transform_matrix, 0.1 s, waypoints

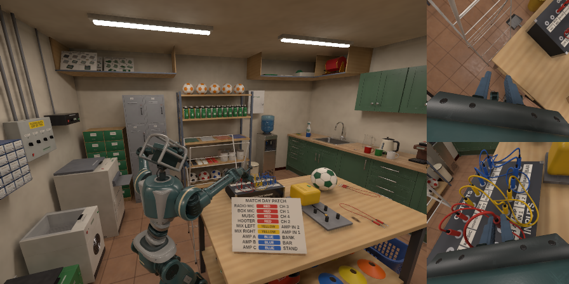R 770 -234 156, 75 -14 -65, -19 -98 0, 13. L 410 200 315, 43 -4 -90, -9 -100 0, 30. Base. Camera -565 -853 862, 77 60 -23, 61 -79 -1
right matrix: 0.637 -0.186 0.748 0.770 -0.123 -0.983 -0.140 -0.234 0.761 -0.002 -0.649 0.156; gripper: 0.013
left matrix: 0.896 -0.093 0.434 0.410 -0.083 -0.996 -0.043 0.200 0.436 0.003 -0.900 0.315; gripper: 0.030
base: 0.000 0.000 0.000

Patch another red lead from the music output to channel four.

right matrix: 0.637 -0.186 0.748 0.770 -0.123 -0.982 -0.140 -0.235 0.761 -0.003 -0.649 0.149; gripper: 0.000
left matrix: 0.899 -0.090 0.428 0.410 -0.079 -0.996 -0.043 0.201 0.430 0.005 -0.903 0.315
